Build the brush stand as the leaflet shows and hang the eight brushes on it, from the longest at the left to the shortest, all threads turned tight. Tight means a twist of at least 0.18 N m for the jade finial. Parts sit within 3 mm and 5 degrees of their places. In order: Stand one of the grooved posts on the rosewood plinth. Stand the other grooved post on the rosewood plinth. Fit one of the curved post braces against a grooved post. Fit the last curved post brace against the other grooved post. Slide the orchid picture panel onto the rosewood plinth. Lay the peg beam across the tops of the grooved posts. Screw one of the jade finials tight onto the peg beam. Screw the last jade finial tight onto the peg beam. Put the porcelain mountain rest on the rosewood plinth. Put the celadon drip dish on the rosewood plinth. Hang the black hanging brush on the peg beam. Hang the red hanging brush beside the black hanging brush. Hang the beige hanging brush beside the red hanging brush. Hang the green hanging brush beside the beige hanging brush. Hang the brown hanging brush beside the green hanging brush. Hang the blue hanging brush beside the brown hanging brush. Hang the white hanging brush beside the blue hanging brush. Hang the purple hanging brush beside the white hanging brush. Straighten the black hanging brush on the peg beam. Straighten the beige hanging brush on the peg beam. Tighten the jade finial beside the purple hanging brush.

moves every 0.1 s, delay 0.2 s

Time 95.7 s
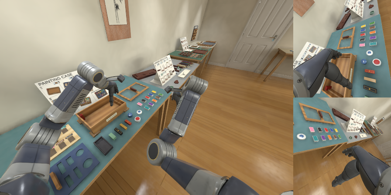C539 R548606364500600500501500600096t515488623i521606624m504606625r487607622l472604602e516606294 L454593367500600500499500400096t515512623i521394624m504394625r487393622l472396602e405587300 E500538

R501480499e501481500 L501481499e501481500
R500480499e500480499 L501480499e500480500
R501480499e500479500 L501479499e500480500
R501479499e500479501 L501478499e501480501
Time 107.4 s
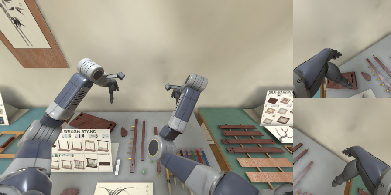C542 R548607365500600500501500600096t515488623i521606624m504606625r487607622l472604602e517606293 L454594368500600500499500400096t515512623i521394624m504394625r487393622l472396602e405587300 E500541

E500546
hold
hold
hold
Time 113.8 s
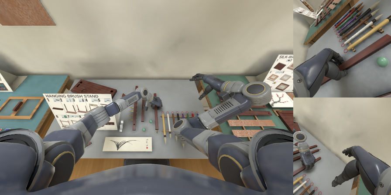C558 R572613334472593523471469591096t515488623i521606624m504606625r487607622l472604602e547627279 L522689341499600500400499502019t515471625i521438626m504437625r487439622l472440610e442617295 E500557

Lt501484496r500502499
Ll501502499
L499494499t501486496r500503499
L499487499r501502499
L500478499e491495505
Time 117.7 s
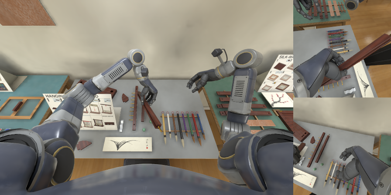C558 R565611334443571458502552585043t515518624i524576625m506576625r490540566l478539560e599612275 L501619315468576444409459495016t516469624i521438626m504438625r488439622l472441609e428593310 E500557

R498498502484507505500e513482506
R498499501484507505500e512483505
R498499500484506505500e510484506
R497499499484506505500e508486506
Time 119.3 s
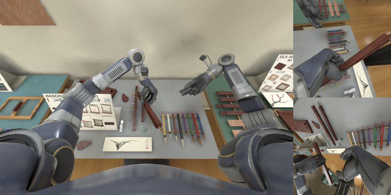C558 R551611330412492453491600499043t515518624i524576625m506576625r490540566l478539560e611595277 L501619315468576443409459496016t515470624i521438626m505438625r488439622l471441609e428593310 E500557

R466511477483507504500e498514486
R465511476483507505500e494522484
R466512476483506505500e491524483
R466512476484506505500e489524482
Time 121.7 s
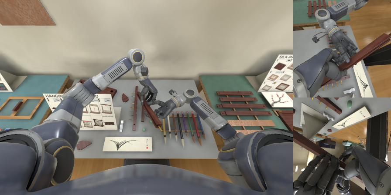C558 R504617307411455491467576444032t515524624i524571625m506570625r490540566l479539560e600617260 L501619315468576443409459496017t515470624i521438626m505438625r488439622l472441609e428593310 E500557

Rt500504500i500494500m500495500
Ri500494500m500495500
Rt500504500i500494500m500495500
Rt500501500i500498500m500499500
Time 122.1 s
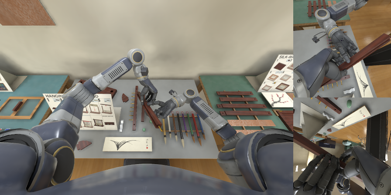C558 R504617307411455492467576443020t515528624i524564626m506564625r490540566l479539560e600617260 L501619315468576443409459496017t515470624i521438626m505438625r488439622l472441609e428593310 E500557

Rt500507498i499497498m500498498r500500499l500500499
Rt501512496i499494497m500496497r500500497l500500497 Lt501487497m499503499r500503499
Rt501515495i499493497m500494497l501500497
Rt501513496r500500497
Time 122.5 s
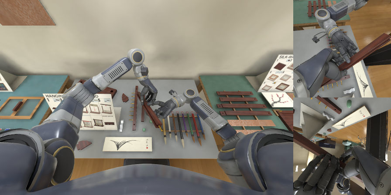C558 R504617307411455492467576443018t515529624i524562626m506563625r490540566l479539559e600617260 L501619315468576443409459496017t515469624i521438626m505438625r488439622l472441609e428593310 E500557

Ri499492498r500500497l501501497
Rr500500497
Rr500500497l500500498 Lt500490497i500507498m500502499
Rr500500497l500500498 Lt500497499i500502499m500501500r500501500
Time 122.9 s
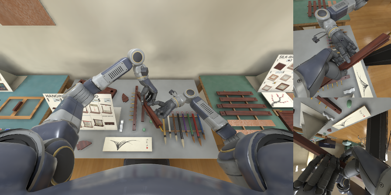C558 R504617307411455492467576443017t515530624i524562625m506563625r490540561l479540555e600617260 L501619315468576443409459496016t516470624i521438626m504438625r487439622l472441609e428593310 E500557

Lt500501500i500499500m500499500r500499500l500499500
Lt500502500i500498500m500498500r500497500l500497500
Rr500501498l500501498 Lt500503500i500497500m500496500r500496500l500496500
Lt500504500i500496500m500495500r500495500l500495500
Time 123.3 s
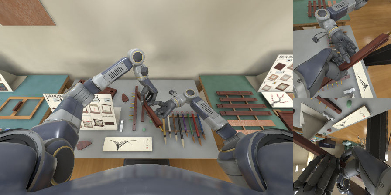C558 R504617307411455492467576443017t515530624i524562625m506563625r490540558l479540553e600617260 L501619315468576443409459496019t516471624i521436626m504437625r487439622l472441609e428593310 E500557

Lt500505500i500494500m500495500r500493500l500491500
Rr499501499l500501499 Lt500503500m500496500l500490500
Li500498499l500493500
hold
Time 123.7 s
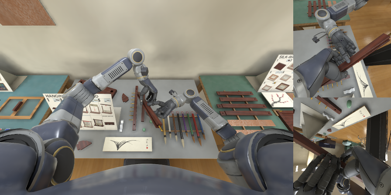C558 R504617307411455492467576443017t515530624i524562625m506563625r491541557l478541551e600617260 L501619315468576443409459496030t516476624i521431626m504431625r487431622l472432609e428593310 E500557

Rr500502500 Lt500503500i500497500m500497500r500497500l500496500
L501496501t500506500i500494500m500494500r500493500l500494500
L503492504r500494500
L504489507l500497500e504485508
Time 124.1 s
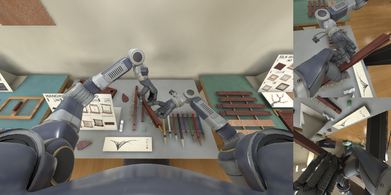C558 R504617307411455492467576443017t515530624i524562625m506563625r490543556l478542551e600617260 L501619315468576443409459496037t515479624i521427625m504427625r487426622l472424609e428593311 E500557

L505486509e503477511
L506483511
L507482512
L506483511
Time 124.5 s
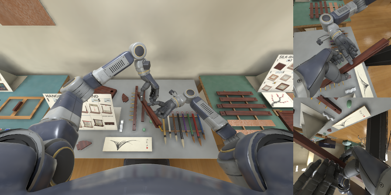C558 R504617307411455492467576443017t515530624i524562625m506563625r490543556l478542550e600617260 L503614319468576443409459496043t515482624i521424625m504424625r487423622l472421609e429587313 E500557

L505485509
L503491505
R499497498
R499487495
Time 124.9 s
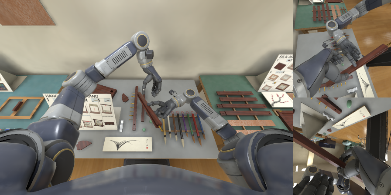C558 R504617307411455492467576443017t515530624i524562625m506563625r490543556l478542550e600617260 L506607324468576443409459496043t515482624i521424625m504424625r487423622l472421609e434581316 E500557

R499476492
R499465489
R499458486
R500458480e511491497
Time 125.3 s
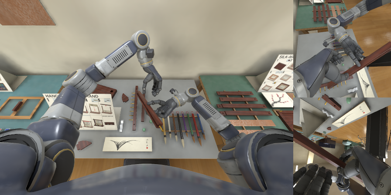C558 R504610305411456492468576443017t515530624i524562626m506563625r490543556l478542550e601616259 L506607324468576443409459496043t515482624i521424625m504424625r487423622l472421609e435581317 E500557

R500462474e511492493
R499468467e509495485
R499474460e507498478
R499479456e506499472
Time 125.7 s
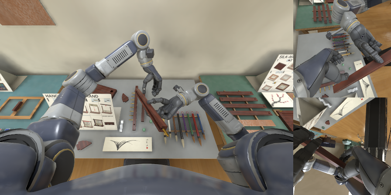C558 R504591294411456492468576443017t516530624i524562626m506563625r490543556l478542550e606612255 L506607324468576443409459496043t515482624i521424625m504424625r487423622l472421609e434581317 E500557

R499483456e505498471
R499487462
R500490471
R500494483
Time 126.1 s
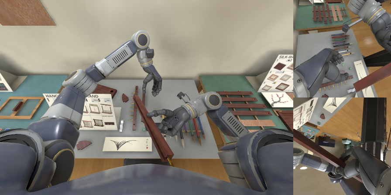C558 R503584278411455492467576444017t516530624i524562626m506563625r490543556l478542550e608612246 L506607324468576443409459496043t515482624i521424625m504424625r487423622l472421609e434581317 E500557

R499498494
hold
hold
B500501501
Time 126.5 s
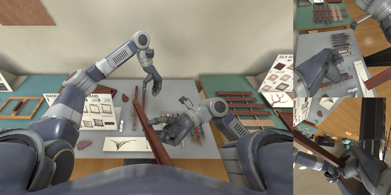C558 R503582272411455492467576443017t516530624i524562626m506563625r490543556l478542550e609611240 L506607324468576443409459496043t515482624i521424625m504424625r487423622l472421609e435581317 E500557

R499500498501500500500 B502506507
B507516520
B511527535
B515538548
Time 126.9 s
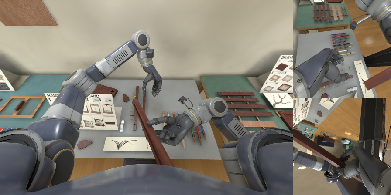C558 R503582272411455491467576444017t516530624i524562626m506563625r490543556l478542550e607611241 L505607324468576444409458496043t515482624i521424625m504424625r487423622l472421609e432581318 E500557

B518546558
L496499499 B519553566
B520556570
B520557572
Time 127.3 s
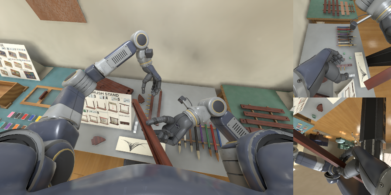C558 R502583272411455492467576444017t516530624i524562626m506563625r490543556l478542550e611611237 L505607324468576443409459496043t515482624i521424625m504424625r487423622l472421609e438581317 E500557

B520556570
B519552566
B517545558
B514537548
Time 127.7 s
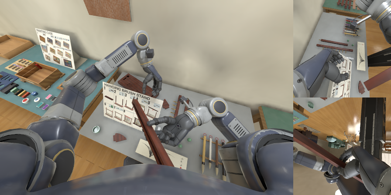C558 R503582272411455491467576444017t516530624i524562626m506563625r490543556l478542550e613611235 L506607324468576443409459496043t515482624i521424625m504424625r487423622l472421609e440581317 E500557

R503499497 B510528535
B506517521
hold
hold
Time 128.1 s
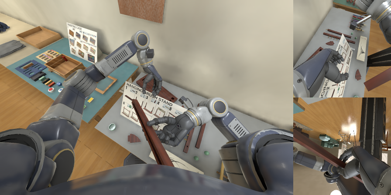C558 R504582272411456491468576444017t516530624i524562626m506563625r490543556l478542550e611611239 L507607323469576443409459496043t515482624i521424625m504424625r487423622l472421609e436581316 E500557

hold
hold
Ri499491497m500495499
hold
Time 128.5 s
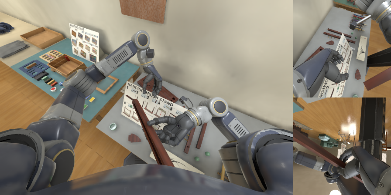C558 R503582272411455491467576444017t516530624i524562626m506563625r490543556l478542550e608611240 L506607324468576443409458496043t515482624i521424625m504424625r487423622l472421609e433581317 E500557

hold
hold
hold
hold
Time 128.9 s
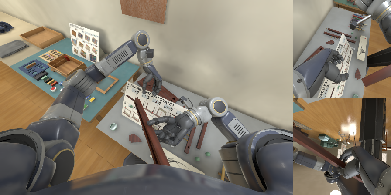C558 R503582272411455492467576444017t516530624i524562625m507563625r490543556l478542550e609611240 L506607324468576443409459496043t515482624i521424625m504424625r487423622l472421609e435581317 E500557

B499500502
B493499513
B483497531
B474494547
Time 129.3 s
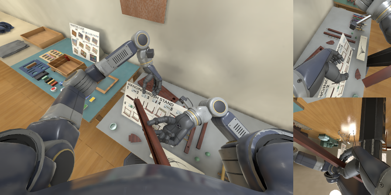C558 R503582272411455492467576444017t516530624i524562625m507563625r490543556l478542550e609611239 L506607324468576443409459496043t515482624i521424625m504424625r487423622l472421609e434581316 E500557

B468493556
B467493558
B470494554
B477495542
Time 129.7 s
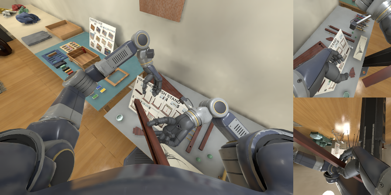C558 R503582271411455491467576444017t516530624i524562625m507563625r490543556l478542550e609611239 L506607323468576444409459496043t515482624i521424625m504424625r487423622l472421609e436581320 E500557

B487497525
hold
hold
hold
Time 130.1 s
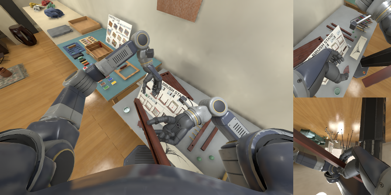C558 R503582273411455491467576444017t516530624i524562625m507563625r490543556l478542550e609611242 L506607325468576444409459495043t515482624i521424625m504424625r487423622l472421609e435581318 E500557

hold
hold
hold
hold
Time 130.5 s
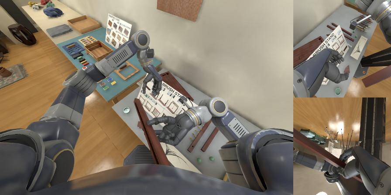C558 R503582272411455491467576444017t516530624i524562625m507563625r490543556l478542550e609611240 L506607324468576443409459496043t515482624i521424625m504424625r487423622l472421609e435581317 E500557

hold
hold
Rt502513497m499494498 B499493493
B496480479
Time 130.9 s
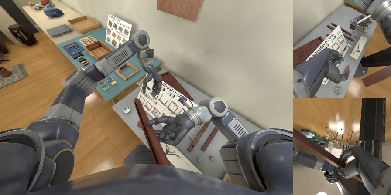C558 R503582272411455492467576444017t516530624i524562625m507563625r490543556l478542550e609611240 L506607324468576443409459496043t515482624i521424625m504424625r487423622l472421609e435581317 E500557

R503499497 B492466464
B489455454
B488449448
B488449448
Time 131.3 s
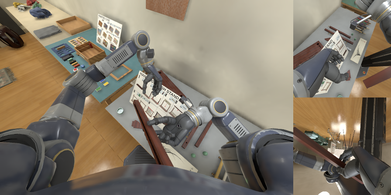C558 R504582272411456491468576444017t517530624i524562625m506562625r490543556l478542550e609611242 L507607324469576443409459496043t515482624i521424625m504424625r487423622l472421609e433581315 E500557

B490456454
B492466464
B495480478
hold
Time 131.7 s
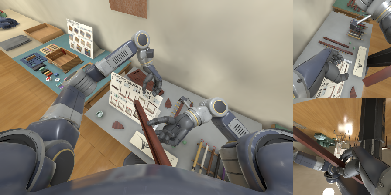C558 R502582272411455491467576444017t517530624i524562625m506562625r490543556l478542550e604611242 L505607324468576444409458496043t515482624i521424625m504424625r487423622l472421609e429581316 E500557

hold
hold
Rt500513496
hold
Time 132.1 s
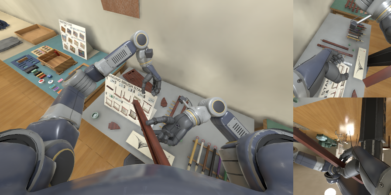C558 R503582272411456491468576444017t517530624i524562625m506562625r490543556l478542550e610611241 L506607324469576443409459496043t515482624i521424625m504424625r487423622l472421609e435581317 E500557

hold
hold
hold
hold
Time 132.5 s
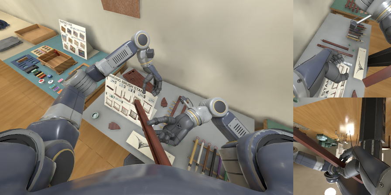C558 R503582272411455492467576444017t516530624i524562625m506562625r490543556l478542550e608611240 L506607324468576443409459496043t515482624i521424625m504424625r487423622l472421609e434581317 E500557

L486502497e484496497
L473505494e472496494
L461508492e465503488
L454509491e459500484
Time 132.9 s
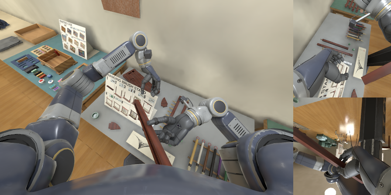C558 R503582272411455492467576444017t516530624i524562625m506562625r490543556l478542550e609611240 L500608323468576443409459496043t515482624i521424625m504424625r487423622l472421609e428580316 E500557

L450510491e457498481
L449511491e457494478
L452514488e460499474
L456518485e467507472
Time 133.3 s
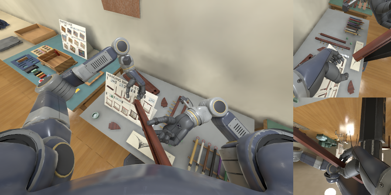C558 R503582272411455492467576444017t516530624i524562625m506562625r490543556l478542550e609611240 L482612320468576444409459495043t515482624i521424625m504424625r487423622l472421609e414580310 E500557

L464525480e473516470
L472530477e478519470
L480533474e483520471
L485534473e487519472
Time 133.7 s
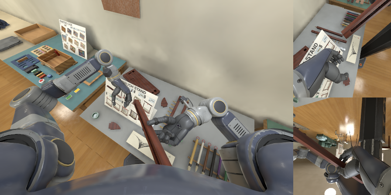C558 R503582272411456491467576444017t516530624i524562625m506562625r490543556l478542550e609611240 L465622313469576443409459495043t515482624i521424625m504424625r487423622l472421609e399583298 E500557

L488530476
L491523482
L495513490
hold
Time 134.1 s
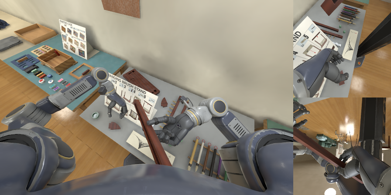C558 R503582272411456491467576444017t516530624i524562625m506562625r490543556l478542550e609611241 L458636303468576443409459496043t515482624i521424625m504424625r487423622l472421609e392591285 E500557

L500500499
hold
Rt499513496m500494497 B500501500
B497509500
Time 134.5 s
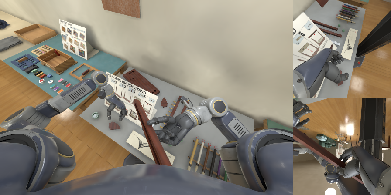C558 R503582272411455492467576444017t516530624i524562625m506562625r490543556l478542550e609611240 L457638302468576443409459496043t515482624i521424625m504424625r487423622l472421609e391593282 E500557

B492523499
B487537499
B485543500
B486541500
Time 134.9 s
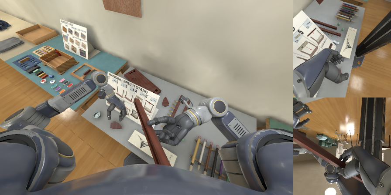C558 R502582272411455492467576444017t515530624i524562625m506562625r490543556l478542550e608611240 L456638301468576443409458496043t515482624i521424625m504424625r487423622l472421609e390593281 E500557

B489531500
B495515499
hold
hold
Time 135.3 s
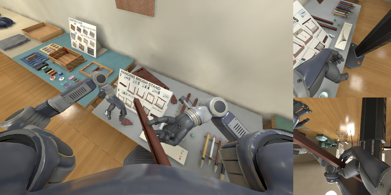C558 R504582273410456491468576444017t515530624i524562625m506562625r490543556l478542550e614611242 L458638302469576444409460495043t515482624i521424625m504424625r487423622l472421609e395593283 E500557

L503499500
hold
hold
hold
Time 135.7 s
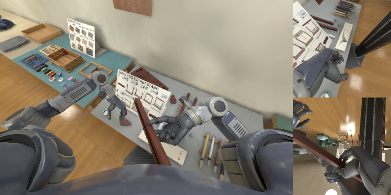C558 R503582272411455492467576444017t515530624i524562625m506562625r490543556l478542550e608611240 L456638302468576443409458496043t515482624i521424625m504424625r487423622l472421609e390593281 E500557

hold
hold
hold
Rt501513497i498492498
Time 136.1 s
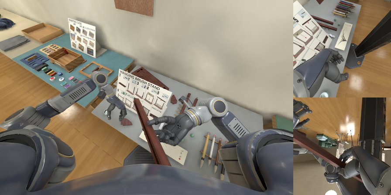C558 R503582272411455492467576444017t515530624i524562625m506562625r490543556l478542550e609611241 L457638302468576443409459496043t515482624i521424625m504424625r487423622l472421609e391593282 E500557

R499503498e500504501 L499503498e500503500
R499510498e500511501 L499510499e500510500
R500517499e500518500 L500518499e500518500
R501523500e500521499 L501523499e501522500
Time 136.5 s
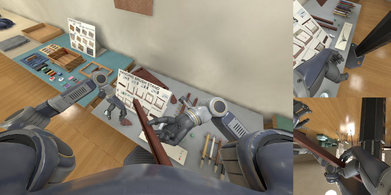C558 R503582272411456491467576444017t516530624i524562626m506562625r490543556l478542550e609610241 L457638302468576443409459496043t515482624i521424625m504424625r487423622l472421609e391592282 E500557

R500526499e500521497 L500525499e501524499
R500523498e500521498 L500523499e501522500
R500519498e500521501 L500520499e500520501
R500519499e500521502 L500519499e500520501
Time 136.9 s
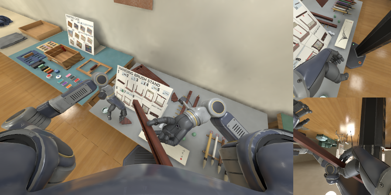C558 R503584272411455492467576444017t516530624i524562626m506562625r490543556l478542550e609610239 L457639302468576443409459496043t515482624i521424625m504424625r487423622l472421609e391593281 E500557

R500519499e500520502 L500518499e500520501
R500514499e500520505 L500513499e499518501
L500506499
hold
